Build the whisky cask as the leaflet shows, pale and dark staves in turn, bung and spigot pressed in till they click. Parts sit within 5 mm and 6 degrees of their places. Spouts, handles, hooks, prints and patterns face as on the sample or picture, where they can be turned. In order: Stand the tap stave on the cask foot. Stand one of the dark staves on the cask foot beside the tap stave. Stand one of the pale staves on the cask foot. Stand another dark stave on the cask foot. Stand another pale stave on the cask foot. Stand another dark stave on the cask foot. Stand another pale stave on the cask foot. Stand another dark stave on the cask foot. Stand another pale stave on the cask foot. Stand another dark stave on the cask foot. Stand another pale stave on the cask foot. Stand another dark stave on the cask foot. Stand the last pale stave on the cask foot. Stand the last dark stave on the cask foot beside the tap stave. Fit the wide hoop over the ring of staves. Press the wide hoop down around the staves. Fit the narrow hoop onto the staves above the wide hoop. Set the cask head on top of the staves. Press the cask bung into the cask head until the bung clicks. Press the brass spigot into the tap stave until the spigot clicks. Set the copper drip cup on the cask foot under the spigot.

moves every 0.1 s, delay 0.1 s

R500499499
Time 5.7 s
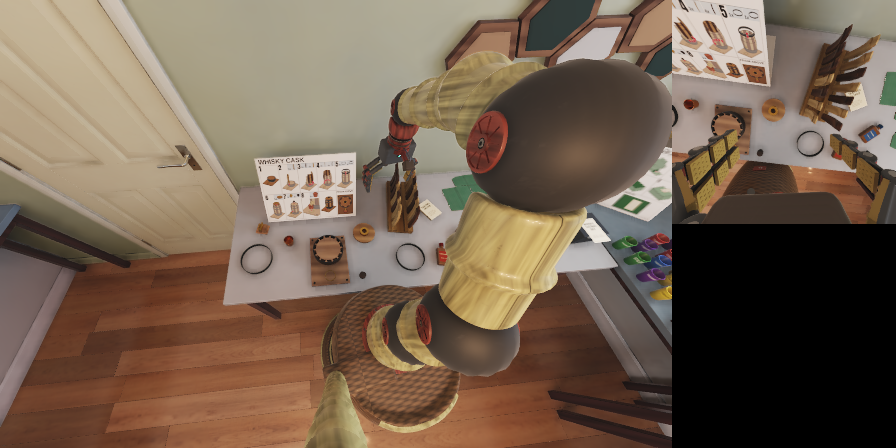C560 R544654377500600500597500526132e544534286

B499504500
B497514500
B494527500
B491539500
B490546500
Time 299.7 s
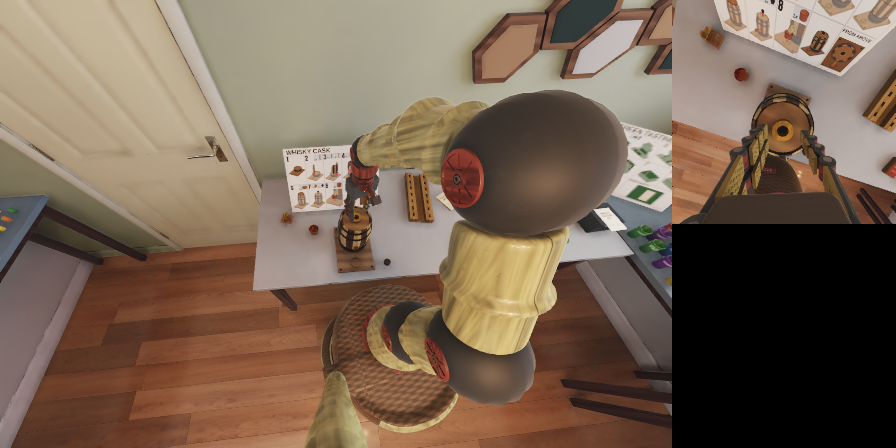C560 R521673361500600500589500547051e539537283

B468505500
B455507500
B448508499
B448508499
B455507500
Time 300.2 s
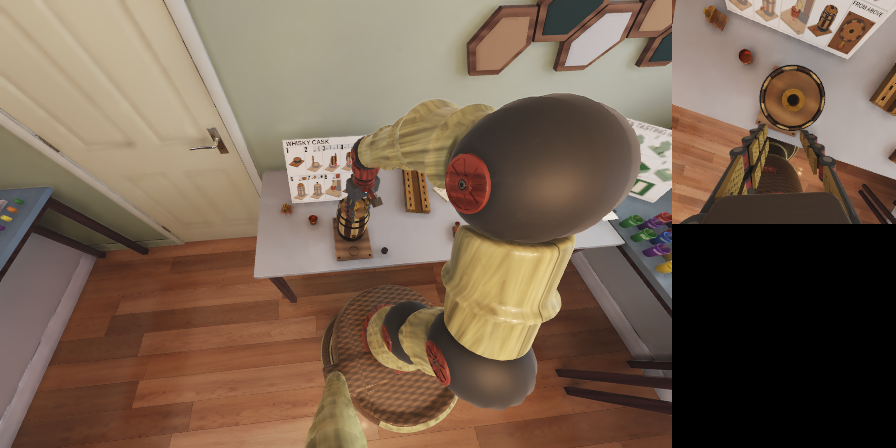C560 R521673360500600500589500546051e540537280

B469505500
B486502500
hold
hold
hold
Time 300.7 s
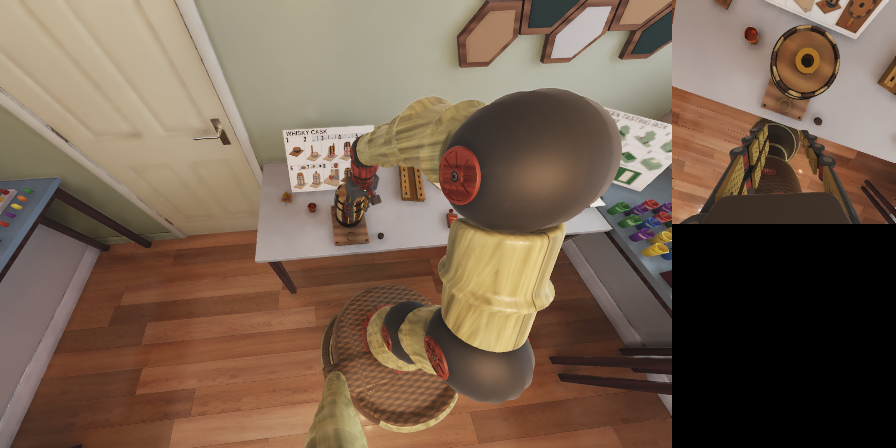C560 R521673363500600500589500547051e539537285

hold
hold
hold
hold
hold
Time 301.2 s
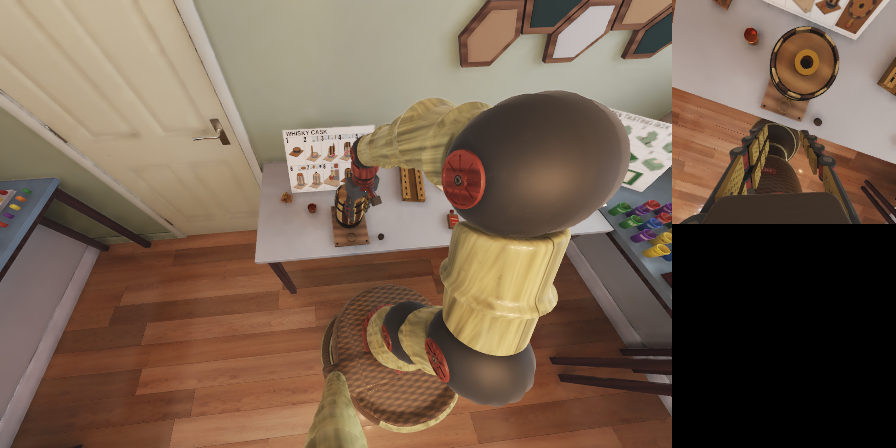C560 R521673361500600500589500547051e539537283

R507506500500497500500
R514514500500492500500
R523526501500487500500
R529535503500482500500
R535543504500479500500
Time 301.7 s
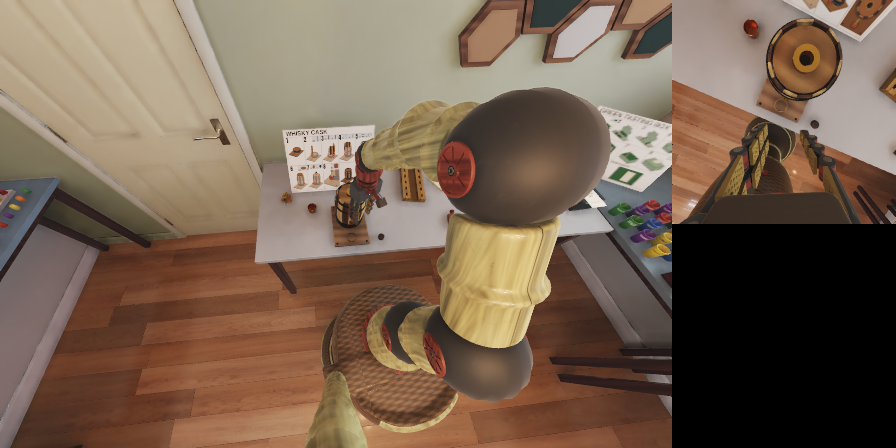C560 R526679362500600500583500555051e540539287

R537545505500478500500
R538546504500477500500
R538546504501477500500
R535545503501478499500
R531544503501481499500
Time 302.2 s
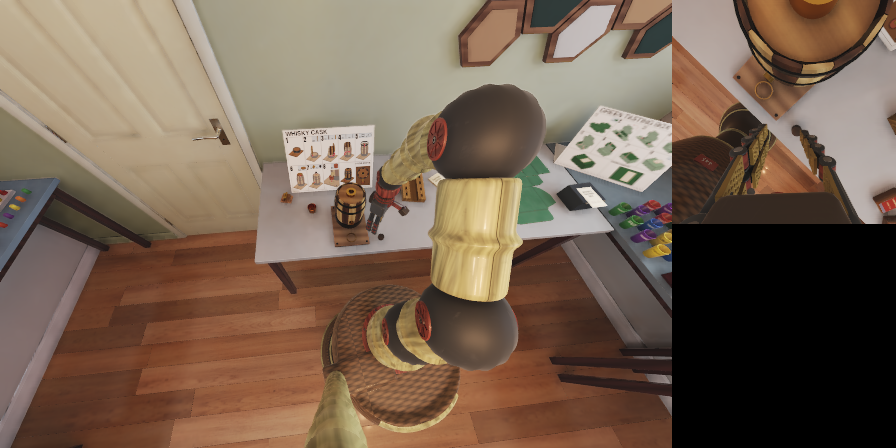C560 R544703364499600499556501583051e545548305

R521537502501487499500
R511529501501493499500
R503518499
R501509499
R500502499
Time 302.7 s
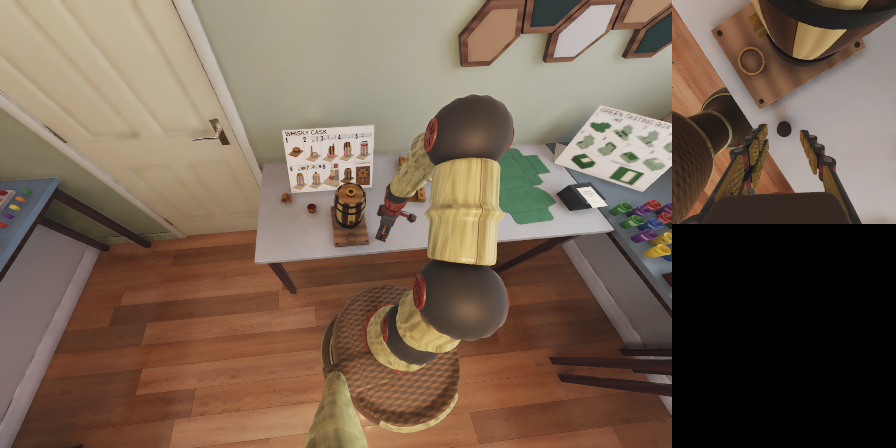C560 R553721365500600499538501593051e549559318

hold
hold
hold
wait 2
R499498499
hold
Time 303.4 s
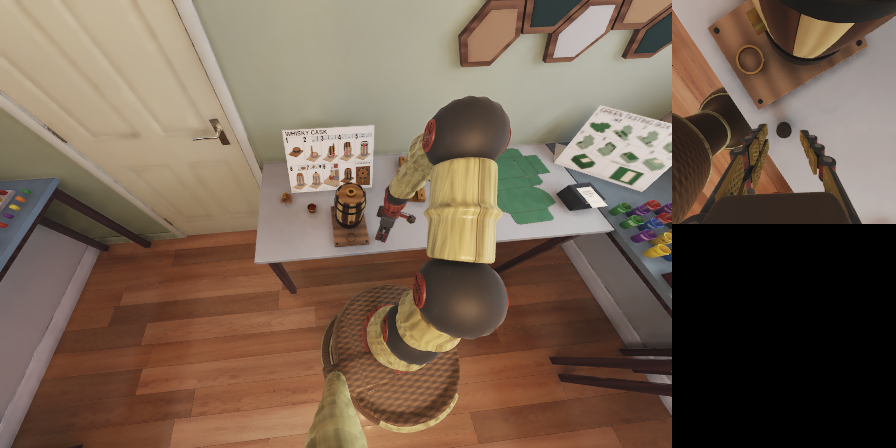C560 R553722366500600500538500593051e549560319

hold
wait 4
R500505499500500500463
R500512499
R500516499
R501514500
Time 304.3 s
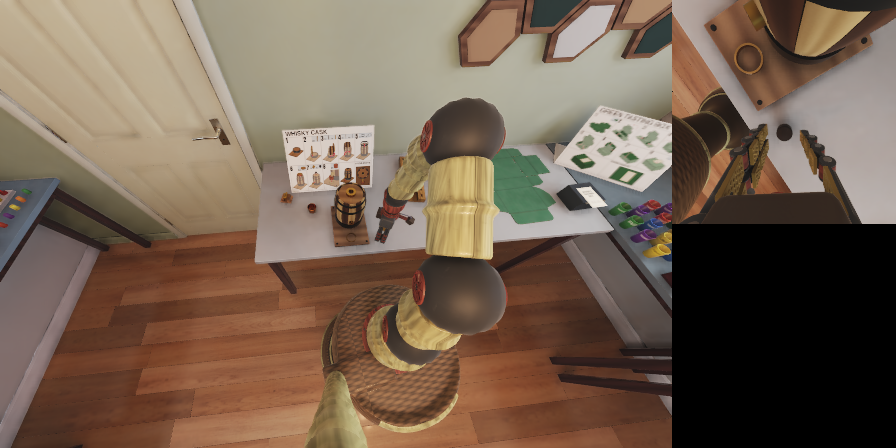C560 R553725366500600499538501593051e549561321

R501509499
R500505499
R500501498501500500500
hold
hold
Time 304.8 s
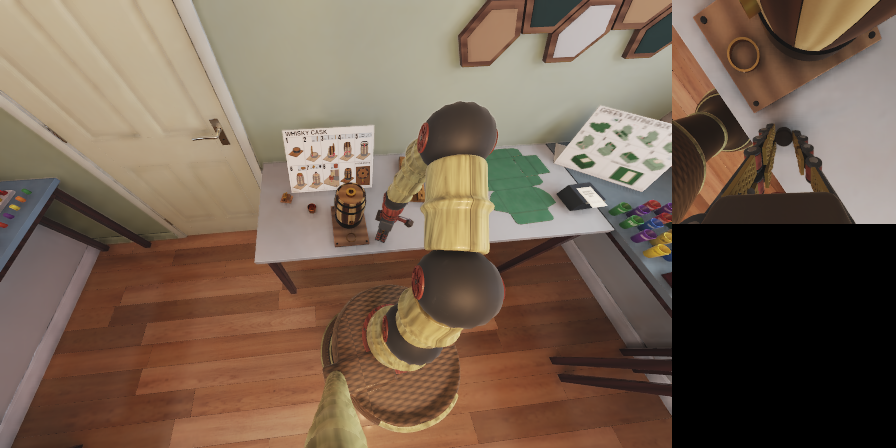C560 R553729366500600500538500593026e550565324

hold
hold
R500491499
R499480500
R497463502
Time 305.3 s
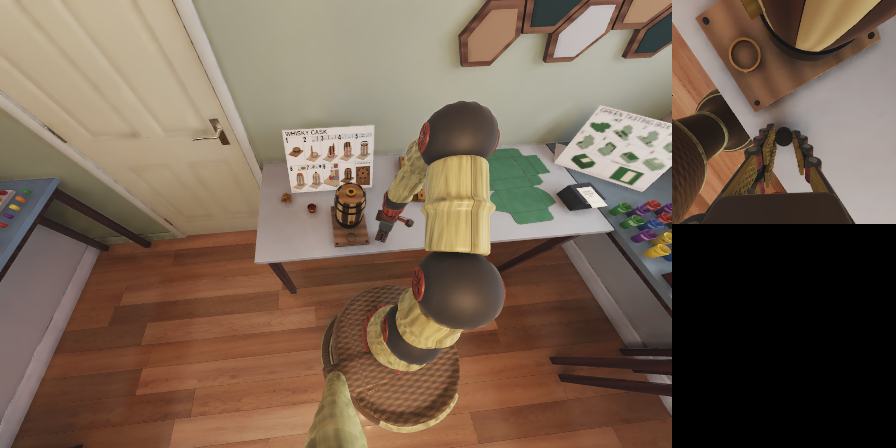C560 R553727365500600500538500593025e550564323

R494452503
R491444506
R488442507
R487440509
R487440510
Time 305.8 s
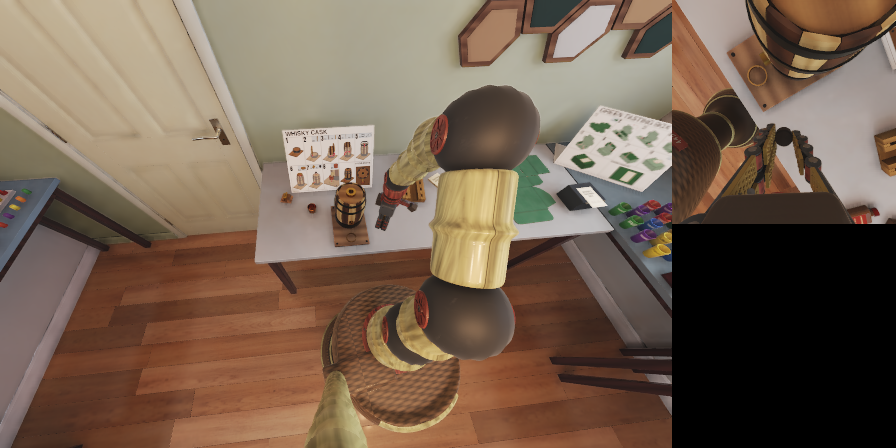C560 R549702369500600501538499593025e547550308

R487442509
R486445509
R482450513
R476457518
R465471525
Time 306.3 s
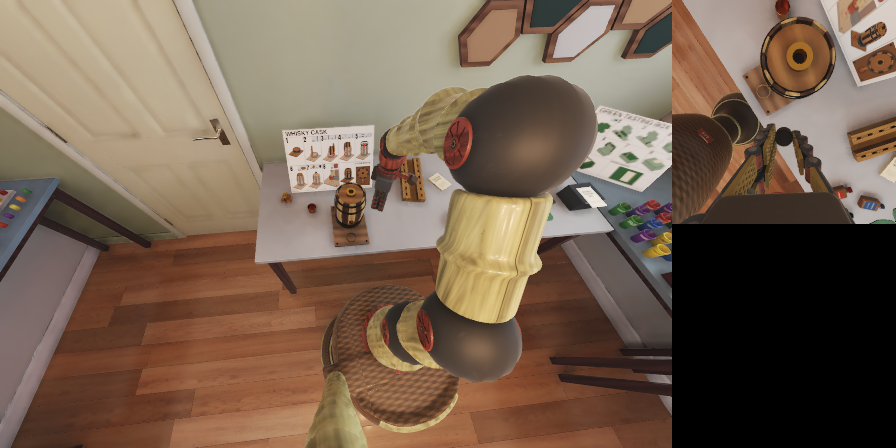C560 R541674375500600500538499593025e544540294

R458484530
R458492530
R463495526
R471500519
R480506512
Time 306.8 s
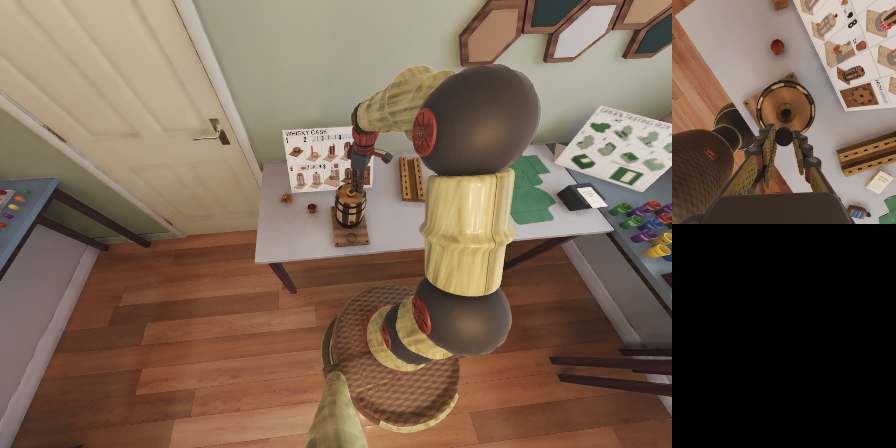C560 R521668388501600499538500593025e538542300

R490507506
R497506502
hold
hold
R501499499
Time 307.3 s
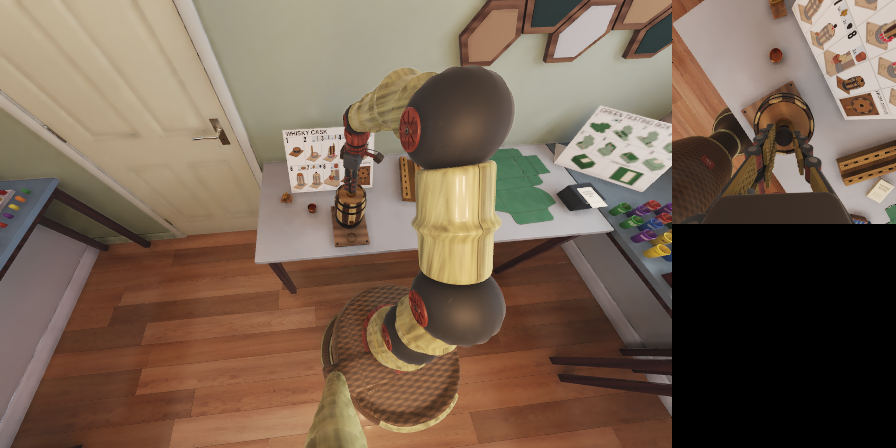C560 R517671391500600500538500593025e535544305

hold
hold
hold
R502498499
hold
hold
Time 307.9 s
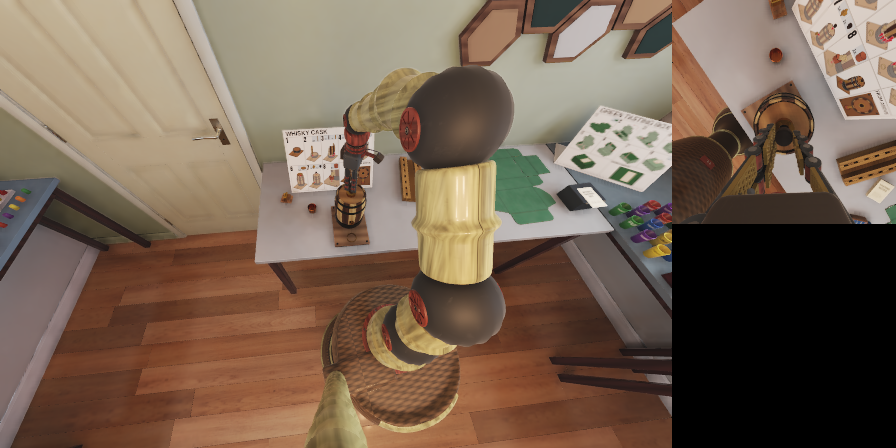C560 R517671391500600500538500593025e535544305

hold
R501499499
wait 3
R500504499
R500509500500501500500
R500511500
R500508500
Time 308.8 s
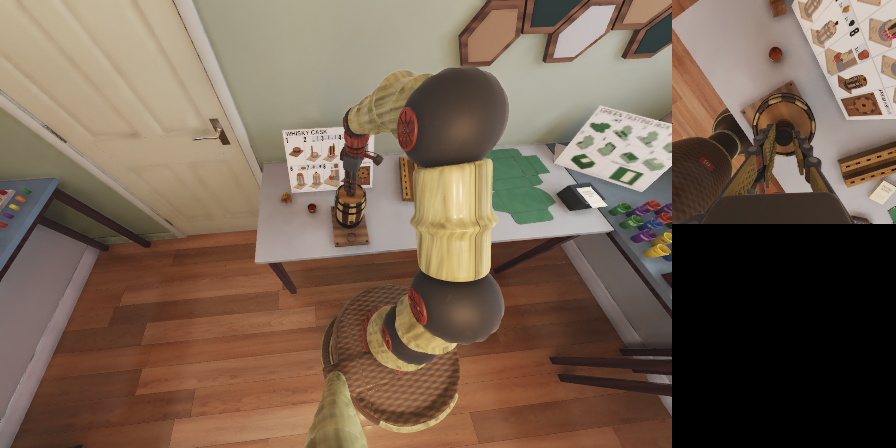C560 R517674391500600500539500592025e535545307

R501508498
R501510497
R501510498
R501511498
hold
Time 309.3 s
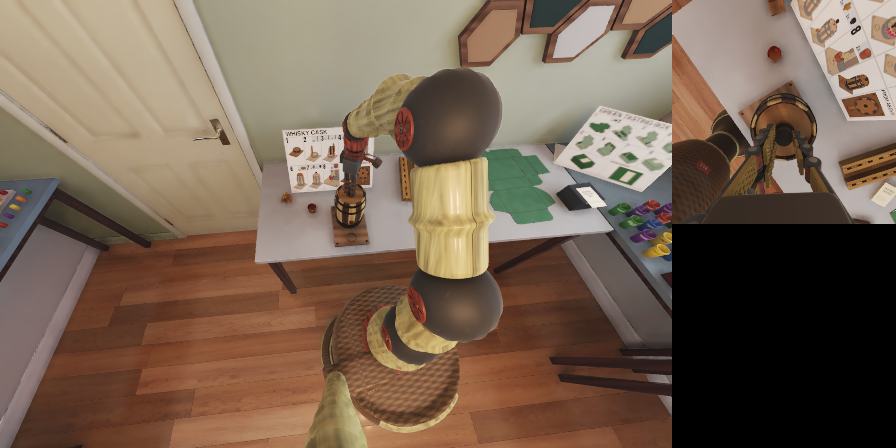C560 R516677392500600500539500592025e534546309

hold
hold
R501503498500500501513
R501501498
R501499499
R501498499
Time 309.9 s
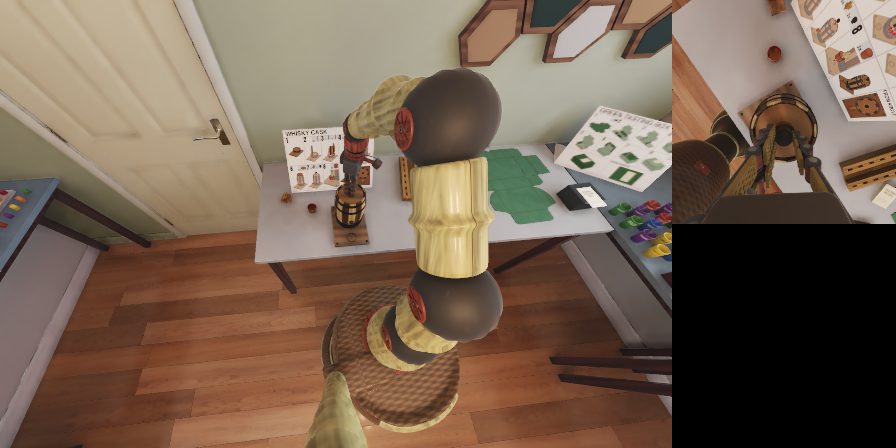C560 R517677391500600501539500592025e534546309

hold
R501497499500500500500
hold
hold
R501498499
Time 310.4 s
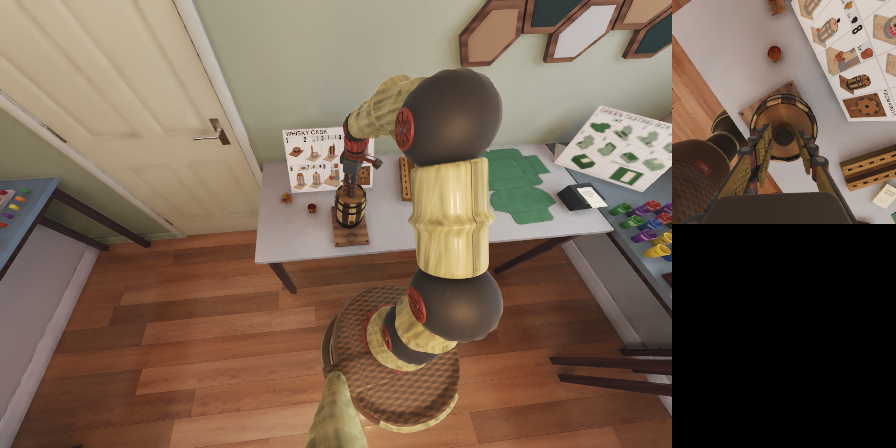C560 R517677391500600500539500592038e535546308

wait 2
R501490499500500500495
R500481499
R494477502500503500500
R487482504500507501500
R479490507500511501500
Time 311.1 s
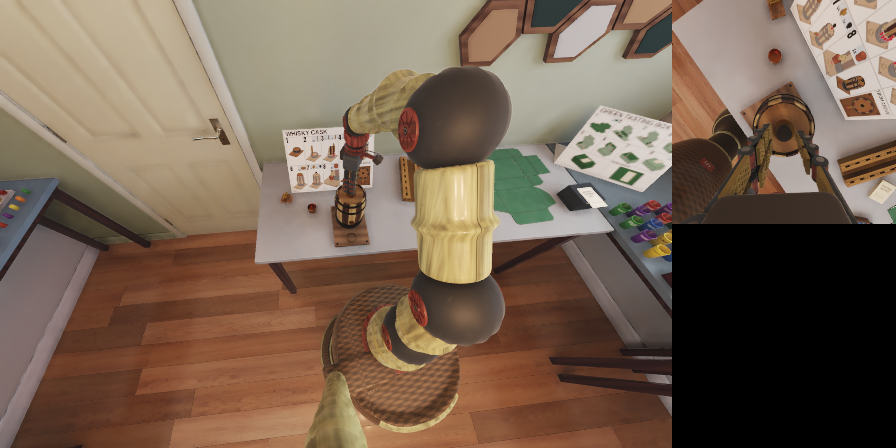C560 R516671391500600500540500592036e535544306

R472497510500514501500
R463502513501518501500
R456507515501522502500
R452515515502523502500
R451523515502523502500
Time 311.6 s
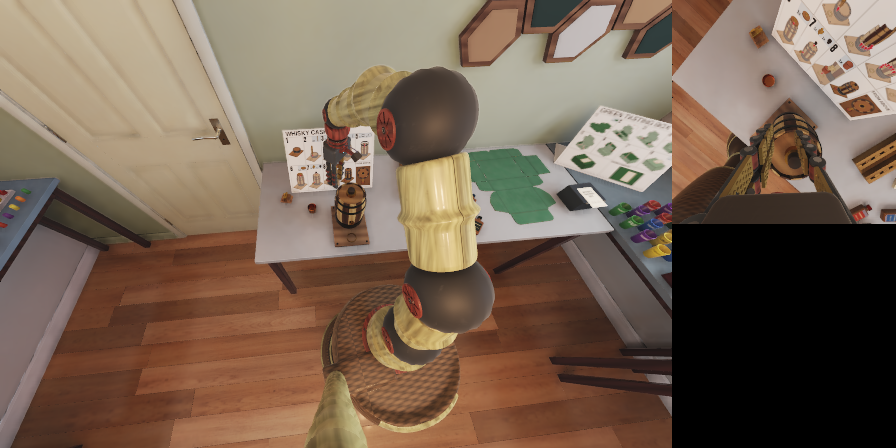C560 R499671397498600501564500577033e528547311

R452528515502523502500
R453530516502524502500
R454531516502523502500
R454532515502523502500
R454531515503523502500
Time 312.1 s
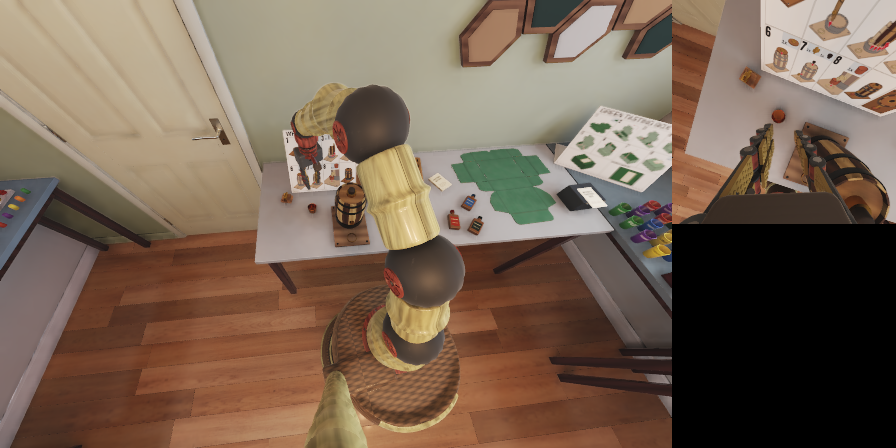C560 R474685406498600504590500544033e514559323

R454531515503523501500
R454531516503522501500
R455531515503522501500
R460530514503520502500
R466529512502517501500
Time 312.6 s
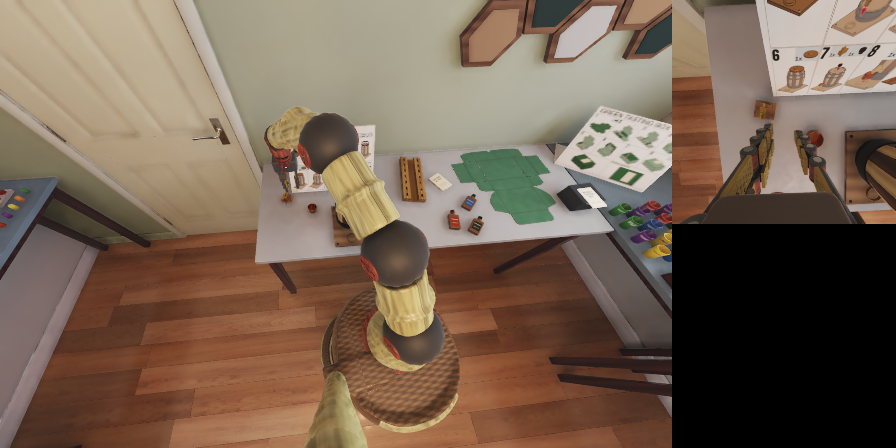C560 R450702414501600508600499505033e498577333

R478526508502512501500
R489524504502507501500
R497516501
R501507499
R502501499
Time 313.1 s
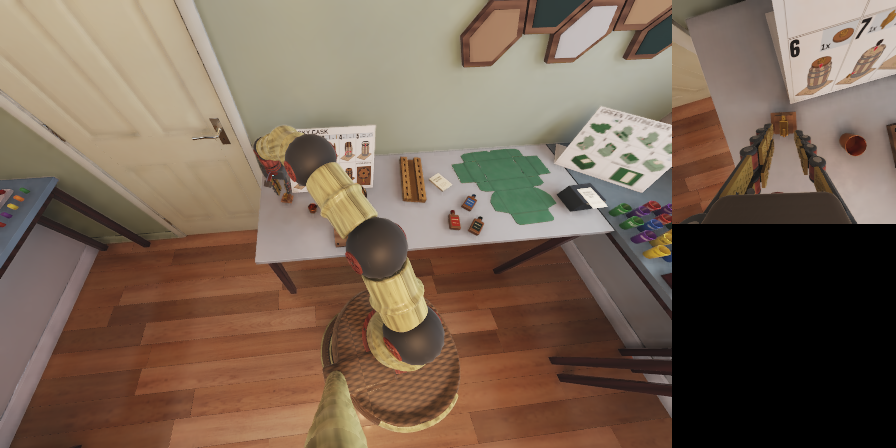C561 R439716417502599510599500485033e490590337

R502500499
hold
hold
hold
hold
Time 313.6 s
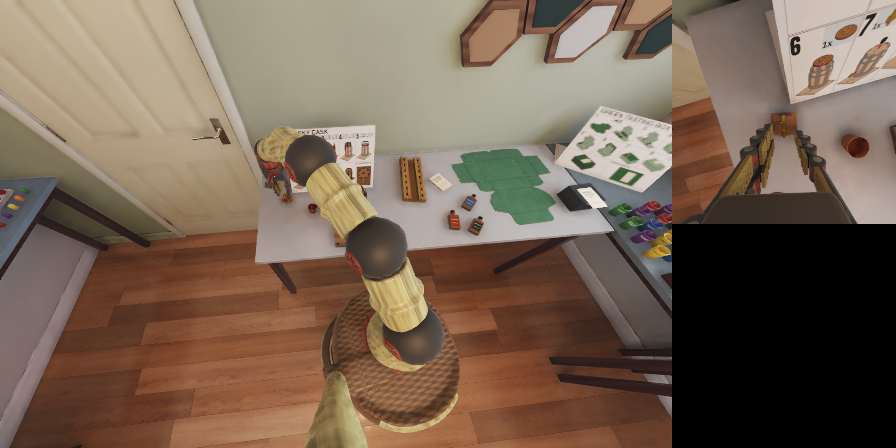C560 R439717418501599511599500486033e490591338

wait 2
R501506498500500500467
R501514498
R501520497
R500518498
R501513497
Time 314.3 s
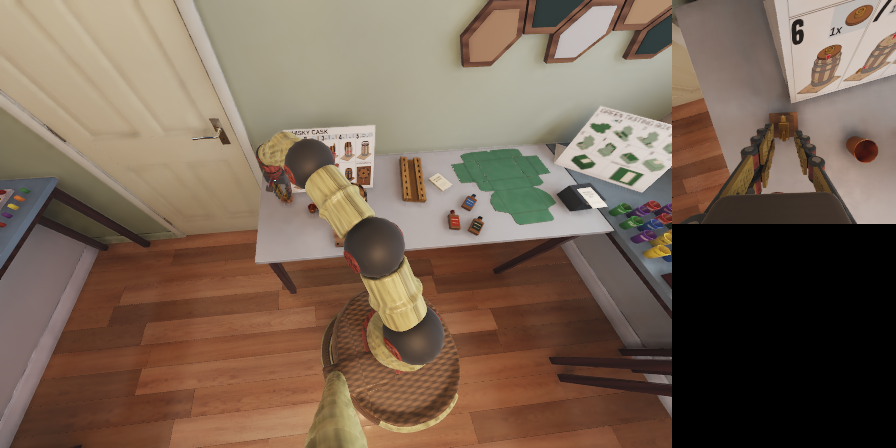C560 R439723417502599510599500486029e489594339

R502507498
R501501499
hold
hold
hold
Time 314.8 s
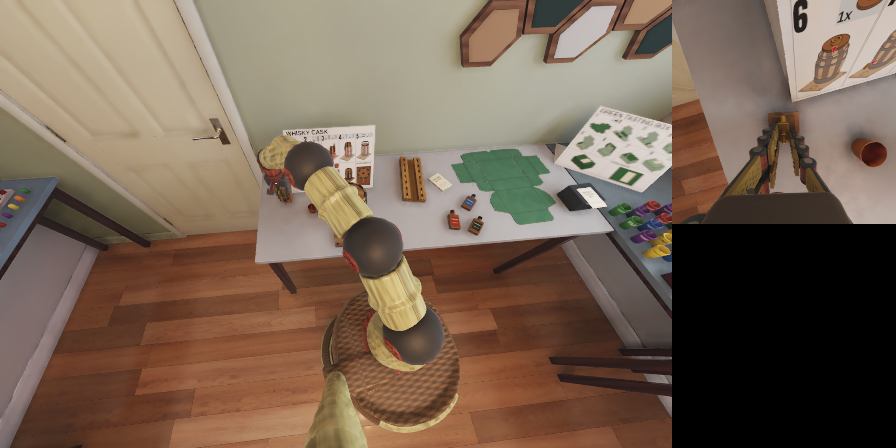C560 R438726417501599511599500486016e488597340

hold
R502491499
R503482498
R506473496
R512473491499499500500
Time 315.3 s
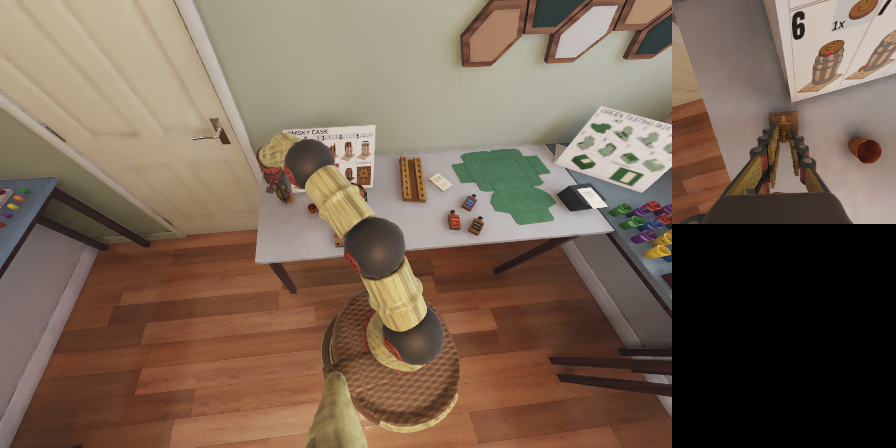C561 R439722416501599511599500486015e489594338

R520480484
R529489476499498500500
R538494468500497500500
R544493464500496500500
R547493461500496500500
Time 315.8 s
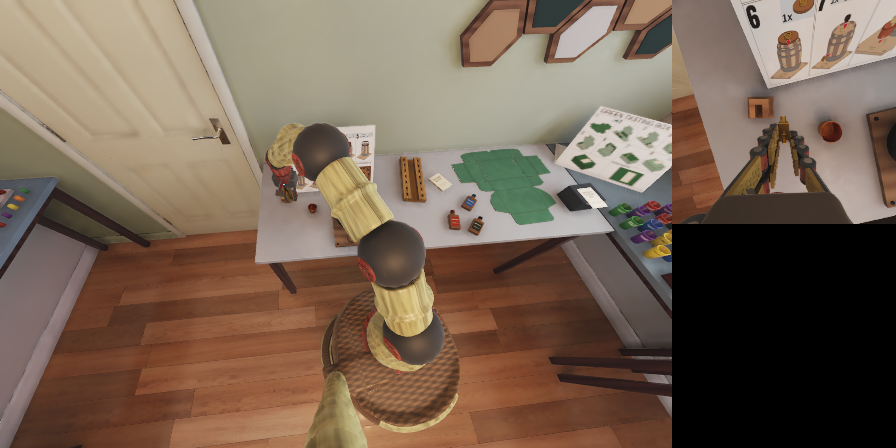C561 R453715405500599511599501489015e497580332

R548494461499496499500
R547494461499496499500
R547495462499496499500
R547494461499496499500
R548494461499497499500
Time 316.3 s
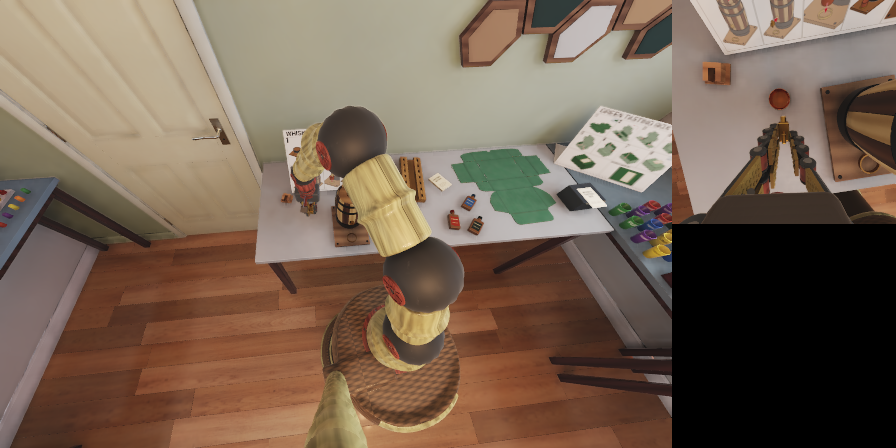C560 R476713386500599511600501497015e509565321

R547494461499497500500
R547494462499496500500
R547494462500496499500
R547494462500496499500
R545495462499496499500
